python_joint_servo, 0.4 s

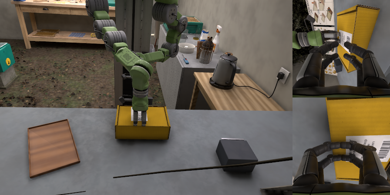R joints -31 55 17 18 32 -105 -123, 626 122 75, 8 2 -100, -99 -12 -8, 0, tips 18 -7 128, 18 3 128, -18 5 128, -18 -6 128. L joints -39 -62 65 93 -40 -62 80, 469 100 127, 92 11 -37, -37 -4 -93, 12, tips 18 14 146, 18 -14 147, -18 -15 146, -18 15 146. Torso joints 721. Base. Camera 1342 165 674, -84 -2 -54, -7 100 6
right.servo_j([-0.538, 0.968, 0.302, 0.315, 0.550, -1.828, -2.148])
right.gripper.move(0.000)
right.move_thumb(0.018, -0.007, 0.128)
right.move_index(0.018, 0.003, 0.128)
right.move_middle(-0.018, 0.005, 0.128)
right.move_ring(-0.018, -0.006, 0.128)
left.servo_j([-0.673, -1.089, 1.142, 1.624, -0.698, -1.075, 1.392])
left.gripper.move(0.012)
left.move_thumb(0.018, 0.014, 0.146)
left.move_index(0.018, -0.014, 0.147)
left.move_middle(-0.018, -0.015, 0.146)
left.move_ring(-0.018, 0.015, 0.146)
torso.move(0.721)
base.move(0.000, 0.000, 0.000)

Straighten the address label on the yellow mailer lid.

right.servo_j([-0.536, 0.977, 0.262, 0.312, 0.533, -1.799, -2.161])
right.move_thumb(0.018, 0.006, 0.121)
right.move_index(0.018, -0.016, 0.116)
right.move_middle(-0.018, -0.016, 0.115)
right.move_ring(-0.018, 0.016, 0.115)
left.servo_j([-0.663, -1.079, 1.145, 1.613, -0.691, -1.068, 1.379])
left.gripper.move(0.013)
left.move_thumb(0.018, 0.014, 0.147)
left.move_index(0.018, -0.015, 0.147)
torso.move(0.720)
